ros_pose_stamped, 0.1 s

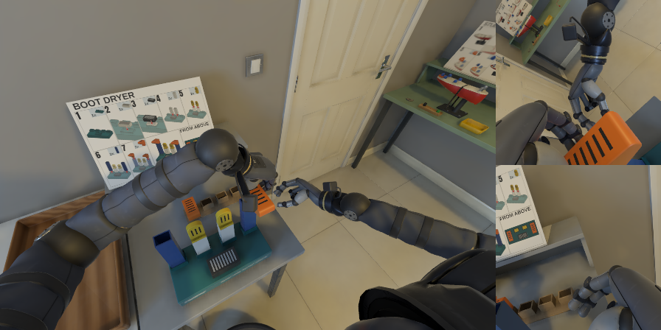R 452 -249 191, 22 78 -58, 96 -28 0, 28, tips 15 25 125, 24 68 126, 6 68 125, -10 40 66, -22 39 60. L 424 -153 313, 19 8 -98, -12 99 5, 39, tips 17 -14 126, 21 -68 125, 4 -67 124, -10 -40 66, -21 -39 60. Base. Camera 126 -27 750, 65 -22 -73, -33 -94 0
right_pose: {position: {x: 0.4518, y: -0.2494, z: 0.1908}, orientation: {x: -0.711, y: -0.533, z: -0.366, w: 0.277}}
right_gripper: {position: 0.0277}
right_thumb: {thumb_x: 0.0149, thumb_y: 0.0253, thumb_z: 0.1246}
right_index: {index_x: 0.0235, index_y: 0.0682, index_z: 0.1259}
right_middle: {middle_x: 0.0059, middle_y: 0.0679, middle_z: 0.1254}
right_ring: {ring_x: -0.0101, ring_y: 0.0402, ring_z: 0.0664}
right_little: {little_x: -0.0216, little_y: 0.0393, little_z: 0.0601}
left_pose: {position: {x: 0.4244, y: -0.1528, z: 0.3129}, orientation: {x: -0.058, y: 0.993, z: 0.033, w: 0.099}}
left_gripper: {position: 0.0388}
left_thumb: {thumb_x: 0.0175, thumb_y: -0.0137, thumb_z: 0.1257}
left_index: {index_x: 0.0212, index_y: -0.0678, index_z: 0.1248}
left_middle: {middle_x: 0.0042, middle_y: -0.0672, middle_z: 0.1244}
left_ring: {ring_x: -0.0099, ring_y: -0.0400, ring_z: 0.0663}
left_little: {little_x: -0.0212, little_y: -0.0392, little_z: 0.0598}
base: {forward: 0.0000, left: 0.0000, turn_left: 0.000}

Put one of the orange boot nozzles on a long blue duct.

right_pose: {position: {x: 0.4518, y: -0.2492, z: 0.1908}, orientation: {x: -0.711, y: -0.533, z: -0.366, w: 0.277}}
right_gripper: {position: 0.0282}
right_thumb: {thumb_x: 0.0148, thumb_y: 0.0255, thumb_z: 0.1246}
right_index: {index_x: 0.0229, index_y: 0.0678, index_z: 0.1259}
right_middle: {middle_x: 0.0061, middle_y: 0.0673, middle_z: 0.1254}
right_ring: {ring_x: -0.0102, ring_y: 0.0402, ring_z: 0.0665}
right_little: {little_x: -0.0209, little_y: 0.0394, little_z: 0.0593}
left_pose: {position: {x: 0.4241, y: -0.1529, z: 0.3078}, orientation: {x: -0.059, y: 0.993, z: 0.035, w: 0.099}}
left_gripper: {position: 0.0243}
left_thumb: {thumb_x: 0.0176, thumb_y: -0.0302, thumb_z: 0.1238}
left_index: {index_x: 0.0200, index_y: -0.0583, index_z: 0.1224}
left_middle: {middle_x: 0.0038, middle_y: -0.0597, middle_z: 0.1218}
left_ring: {ring_x: -0.0099, ring_y: -0.0401, ring_z: 0.0665}
left_little: {little_x: -0.0206, little_y: -0.0393, little_z: 0.0599}
